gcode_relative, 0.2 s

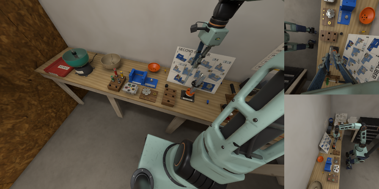R 508 16 340, -1 1 -100, 92 39 -1, 14. Base. Camera -12 158 678, 54 18 -82, 32 -95 0

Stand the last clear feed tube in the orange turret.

G91 G1 X17.0 Y-33.8 Z10.3 A-0.1 B0.0 C-11.7 S0.0
